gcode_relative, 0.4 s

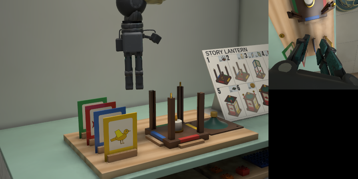R 720 109 221, -1 0 -100, -64 77 0, 30. Camera 73 886 430, 62 -75 -22, -77 -64 -3

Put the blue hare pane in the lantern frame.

G91 G1 X29.3 Y59.5 Z-31.1 A0.4 B-0.2 C22.7 S30.2
